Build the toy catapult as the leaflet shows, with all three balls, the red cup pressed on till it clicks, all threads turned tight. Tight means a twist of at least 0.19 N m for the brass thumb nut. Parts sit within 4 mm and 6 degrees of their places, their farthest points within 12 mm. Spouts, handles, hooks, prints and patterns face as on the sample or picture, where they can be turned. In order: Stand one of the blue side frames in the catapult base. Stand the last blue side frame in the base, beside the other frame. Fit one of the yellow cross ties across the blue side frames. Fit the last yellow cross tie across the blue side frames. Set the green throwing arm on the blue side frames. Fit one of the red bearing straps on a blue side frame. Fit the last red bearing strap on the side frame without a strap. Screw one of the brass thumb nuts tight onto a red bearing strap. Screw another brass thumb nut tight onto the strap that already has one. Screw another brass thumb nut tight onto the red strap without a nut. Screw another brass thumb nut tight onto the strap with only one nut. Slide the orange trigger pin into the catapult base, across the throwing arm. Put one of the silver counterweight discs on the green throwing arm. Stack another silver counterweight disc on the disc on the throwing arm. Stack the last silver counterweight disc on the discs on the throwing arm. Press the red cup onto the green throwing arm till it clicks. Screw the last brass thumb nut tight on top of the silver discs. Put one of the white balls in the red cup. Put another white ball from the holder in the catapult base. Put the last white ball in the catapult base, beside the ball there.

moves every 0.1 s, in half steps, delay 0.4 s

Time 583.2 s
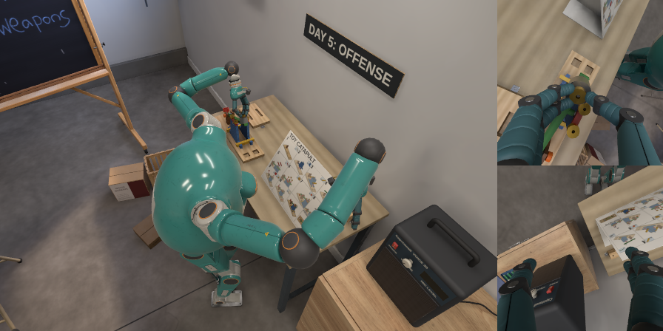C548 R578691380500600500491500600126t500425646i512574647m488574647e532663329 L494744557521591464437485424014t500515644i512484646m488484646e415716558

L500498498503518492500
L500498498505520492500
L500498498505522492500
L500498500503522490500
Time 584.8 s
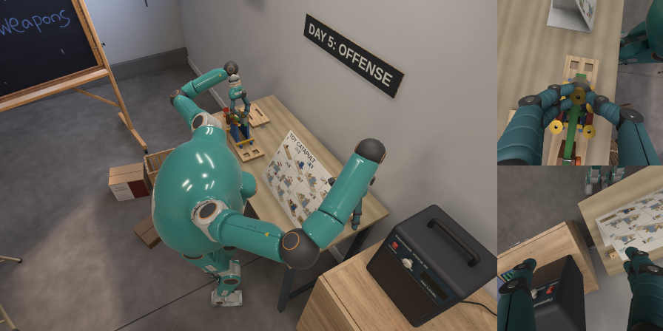C548 R578691380500600500491500600126t500425646i512574647m488574647e532663329 L494744557522591464415499448014t500515644i512484646m488484646e416721558

hold
L500500500
hold
Lt500476488i500519491m500521491
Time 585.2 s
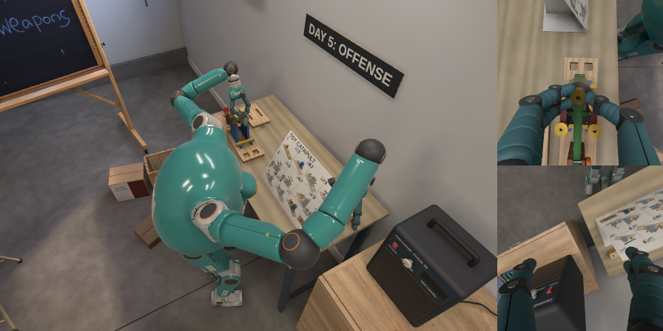C548 R578692380499600500491500600126t500425646i512574647m488574647e532663329 L494744557521590463409504458014t500515644i512485646m488484646e416722558

L500498500t500492497i500507498m500508498
Lt500501500i500499500m500499500
L500496502t500502500i500498500m500498500
L498494502i500498500
L495488506e500486502
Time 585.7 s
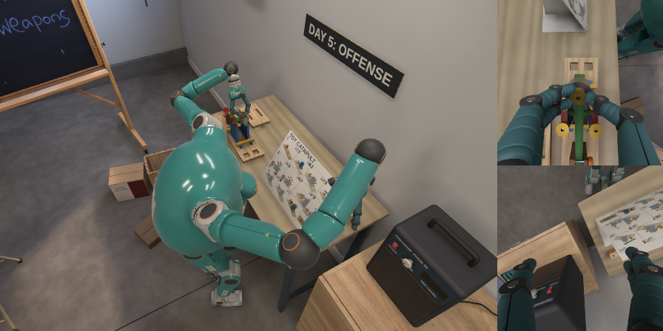C548 R578691380500600500491500600126t500425646i512574647m488574647e532663329 L494744557522591463409505459014t500516644i512486646m488483646e416722558

L495478510e498470504
L502464518i500498500e501456508
L516458524t500501500m500499500e518458516
L539462530t500502501i500497500e540464524
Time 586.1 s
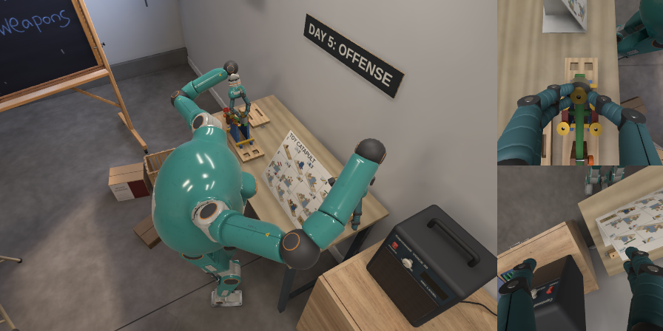C548 R578691380500600500491500600126t500425646i512574647m488574647e532663329 L494743558522590463409505460020t500519645i512483646m488480647e416722558

L561470533t500503501e557464530
L569474532e561462529
L565474529
L550482523
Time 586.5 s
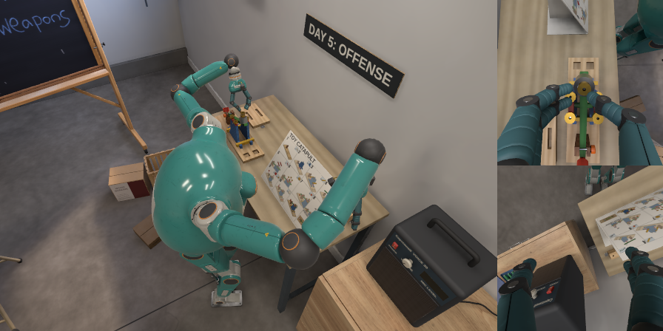C548 R578691380500600500491500600126t500425646i512574647m488574647e532663329 L496735562522590463409505460021t500519644i512481646m488481646e418714560

L533488516
L515494508
hold
hold
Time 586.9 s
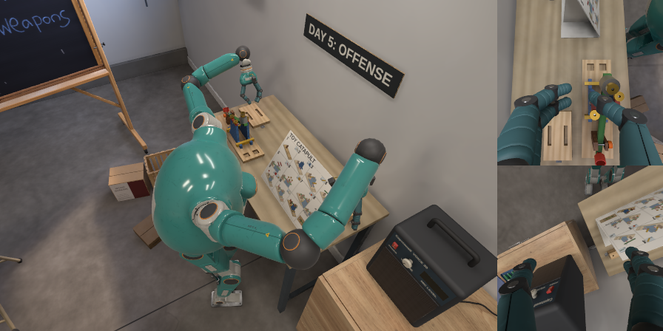C548 R578691380500600500491500600126t500425646i512574647m488574647e532663329 L510729569521590463409505460024t500521645i512480646m488480646e431706566

hold
hold
L502502498
L502506498498500500500
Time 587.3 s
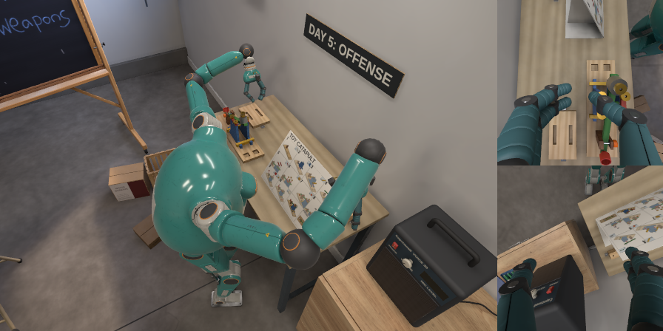C548 R578691380500600500491500600126t500425646i512574647m488574647e532663329 L513728570521590463409505460024t500521645i512480646m488480646e435704568

L506508497496498500500
L508510497496498502500e506510503
L511514495496498502500e513514505
L515518494494496501500e510514503
L517522492492494503500e514516503
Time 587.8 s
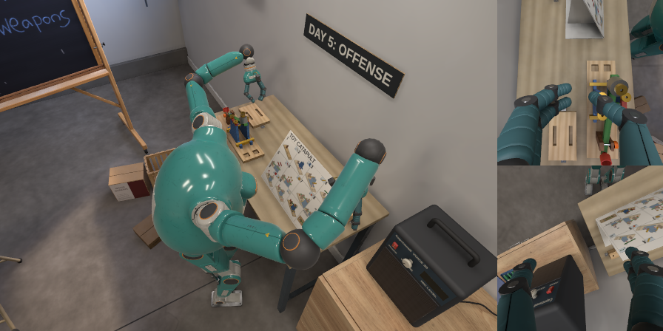C548 R578691380500600500491500600126t500425646i512574647m488574647e532663329 L513729570522590462409505459024t500521645i512480646m488480646e435704568

L519522490492496503500e516518504
L521522488492496503500e516522504
L524528484489494505500e523522507
L528528483489494505500e522524504
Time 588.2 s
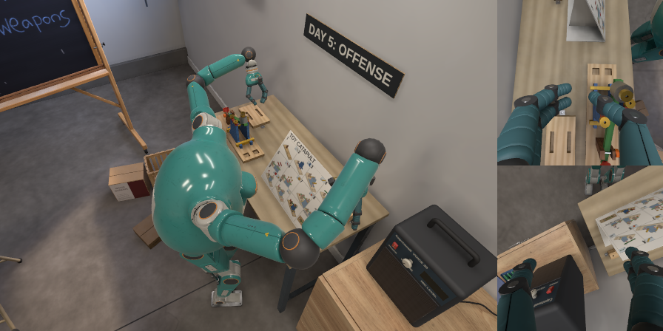C548 R578692380499600500491500600126t500425646i512574647m488574647e532663330 L516732568521589459410502457024t500521645i512480646m488480646e437706568

L532530481489494505500e529520507
L533534477489494509500e531522507
Re500502498 L537526474489494507500e532520503
L537534470487494509500e540524504
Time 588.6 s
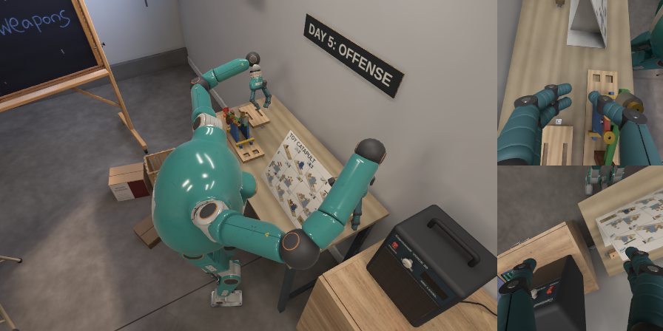C548 R578691380500600500491500600126t500425646i512574647m488574647e532663329 L521737565520586454411496454024t500521645i512480646m488480646e441711569

L542528468489494507500e538524502
L542534466491496511500e546518503
L546528463491496511500e544518501
L544530460491494513500e548516501
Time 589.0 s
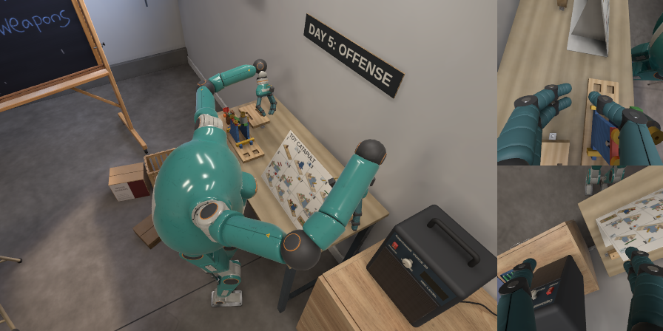C548 R578691380500600500491500600126t500425646i512574647m488574647e533664329 L528744560517583447414487451024t500521645i512480646m488480646e448715570

L547524459493496511500e548512499
L545526457495496513500
L547522455497496514500
L543522454497496514500e553502496
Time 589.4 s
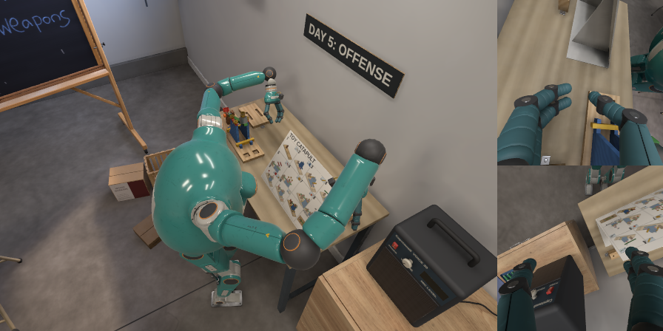C548 R578692380500600500491500600126t500425646i512574647m488574647e533663329 L538751552513580442417476449024t500521645i512480646m488480646e457720571

L543518454499496514500e551494495
L543516456501494514500e553492494
L541514458502494514500e553490492
L538512460506494515500e553484490
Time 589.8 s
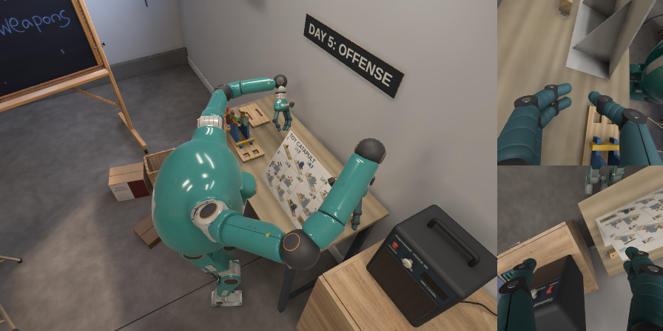C548 R578691380500600500491500600126t500425646i512574647m488574647e532663329 L547756542506579439422465448024t500521645i512480646m488480646e469722571

L536510462508494515500e551480489
L534508465509494513500e549478489
L531506471511492513500e545474489
L531500477511492511500e546468487
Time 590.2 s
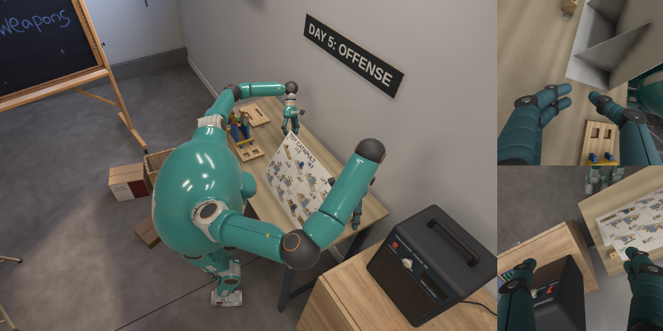C548 R578691380500600500491500600126t500425646i512574647m488574647e533663329 L556760533499580440429457445024t500521645i512480646m488480646e481720569

L528500481513490511500e540466486
L526500483515490510500e538464486
L525498489515490510500e536464486
L525496495517488508500e534462485
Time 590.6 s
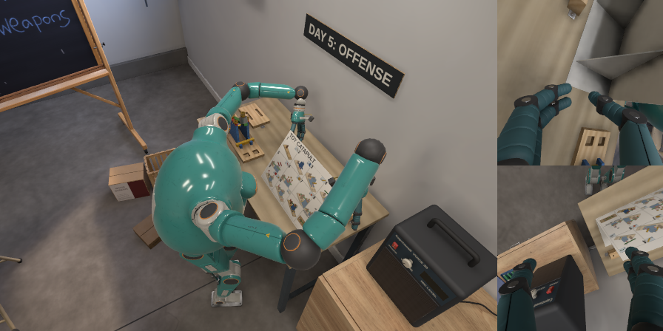C548 R578691380500600500491500600126t500425646i512574647m488574647e533663329 L564761526493584446436455438024t500521645i512480646m488480646e492715566

L522494500517488506500e526460487
L521490506518488504500e522460486
L521490512520488502500e520460486
L520490516520490502500e518462486
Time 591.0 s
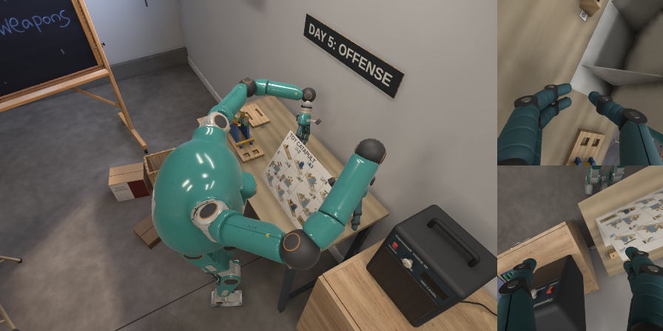C548 R578692380500600500491500600126t500425646i512574647m488574647e533663329 L569761523491588454445457428024t500521645i512480646m488480646e501708563

L520488520520490500500e515464488
L518486522520490498500e513462487
L515484526520490498500e507464489
L515482528518490498500e505466488
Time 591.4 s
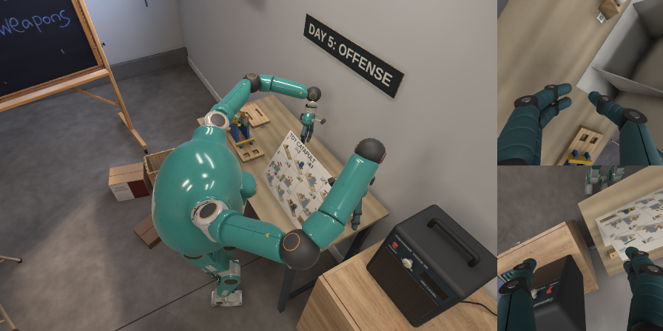C548 R578691380500600500491500600126t500425646i512574647m488574647e532663329 L574759525492594466453466418024t500521645i512480646m488480646e506699560

L513486526518490498500e507470489
L513482526516492498500e507472489
L511482525514492498500e503472490
L510482523515492496500e499478494
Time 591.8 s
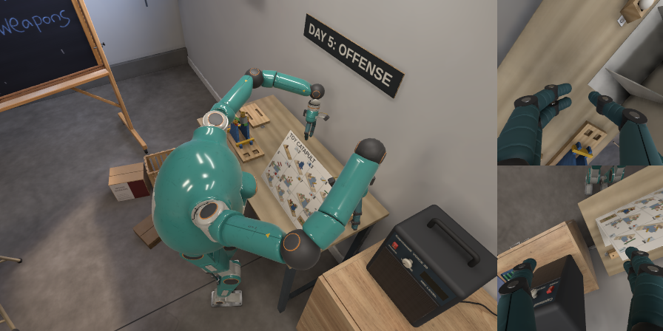C548 R578691380500600500491500600126t500425646i512574647m488574647e533663329 L578756531494598480459479411024t500521645i512480646m488480646e508691557

L506486521512494497500e499480494
L506486519510496497500e501482494
L506488517508496497500e500488496
L505490513506496499500e498488496
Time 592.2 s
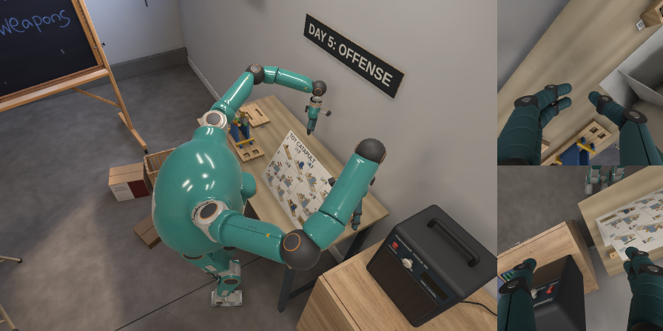C548 R578691380500600500491500600126t500425646i512574647m488574647e533663329 L581752537497600491465491407024t500521645i512480646m488480646e510685555

L503492510504496498500e500490496
Le500494498
hold
hold
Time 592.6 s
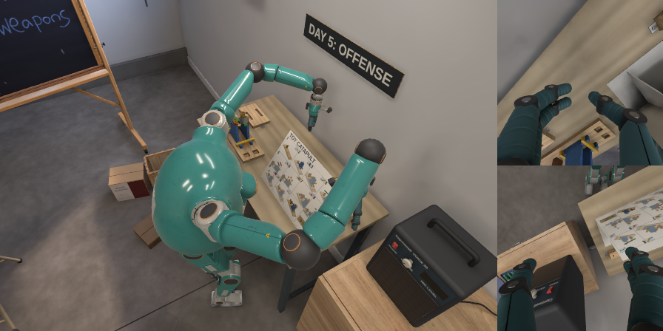C548 R578691380500600500491500600126t500425646i512574647m488574647e533663329 L582749541500600498469498405024t500521645i512480646m488480646e509681554

hold
hold
hold
L500500500
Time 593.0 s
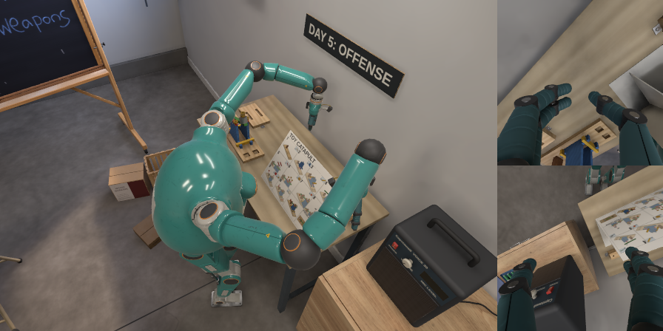C548 R578692380500600500491500600126t500425646i512574647m488574647e533664329 L582749542500600500470500405024t500521645i512480646m488480646e510680553

L500500496t500507500i500494500m500494500
L504504482
L510508463t500505500
L517514439
L521518420
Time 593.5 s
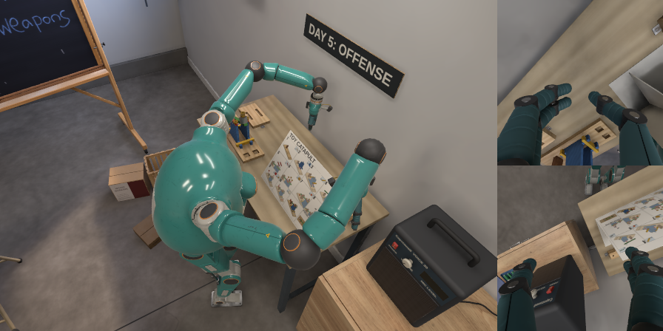C548 R578691380500600500491500600126t500425646i512574647m488574647e533663329 L582749542500600500470500405025t500521645i512480646m488480646e509680554

L522522406
L525522402
L525522402e549502453
L524522404e550502447
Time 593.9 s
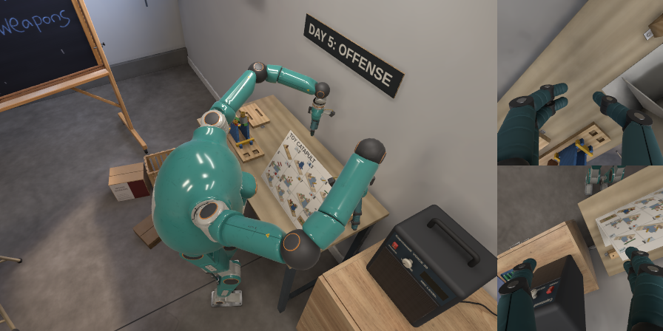C548 R578691380500600500491500600126t500425646i512574647m488574647e533663329 L585751532500600500470500405036t500527645i512474646m488474646e513680551

L525522402500500500500
L525524402
L525524402
L525522400
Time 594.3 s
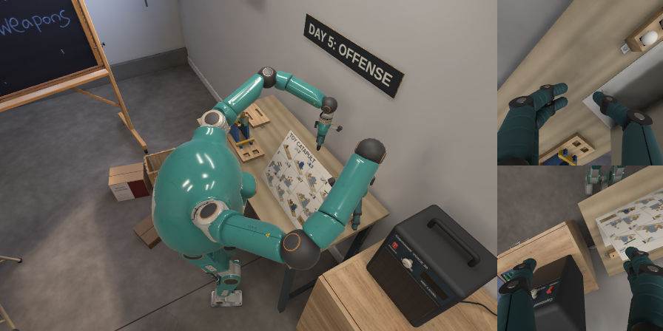C548 R578691380500600500491500600126t500425646i512574647m488574647e533663329 L590756511500600500470500405036t500527645i512474646m488474646e523681543

L525522402
L522524408
L518530422e531518433
L516534441
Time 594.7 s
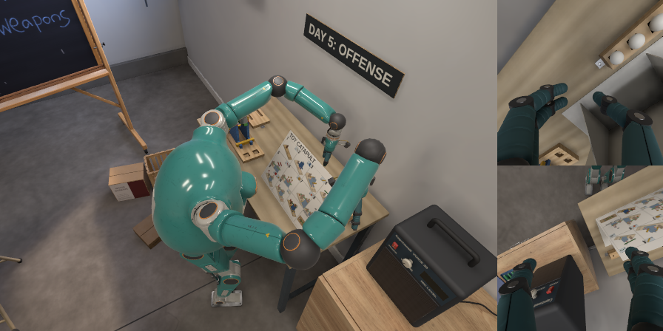C548 R578692380500600500491500600126t500425646i512574647m488574647e532663329 L596761489500600500470500405036t500527645i512474646m488474646e534684530

L509534469
L503530490
L500518500
hold
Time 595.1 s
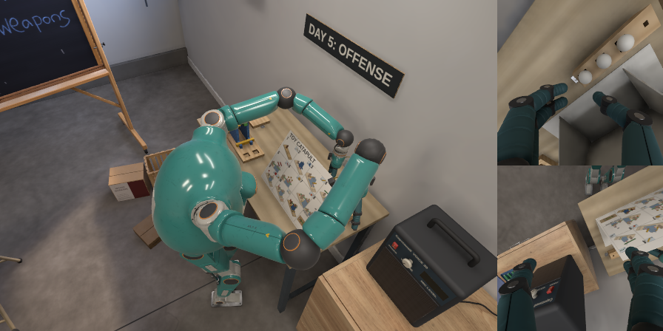C548 R578692380500600500491500600126t500425646i512574647m488574647e532663329 L600767471500600500470500405036t500527645i512474646m488474646e542688514

hold
L500512500
L500526502
L498534502
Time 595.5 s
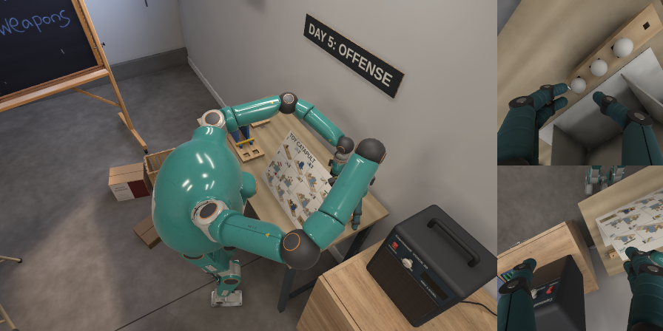C548 R578691380500600500491500600126t500425646i512574647m488574647e532663329 L601772468500600500470500405036t500527645i512474646m488474646e544692510

L500534500
L500530500
L500524500
L498514502
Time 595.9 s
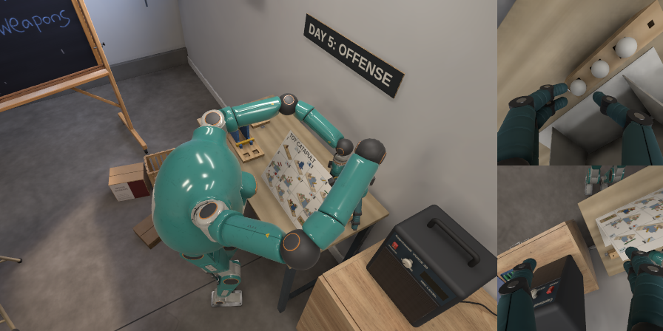C548 R578691380500600500491500600126t500425646i512574647m488574647e532663329 L601775468500600500470500405036t500527645i512474646m488474646e544694510

hold
L500500500
hold
Lt500496500i500504500m500504500
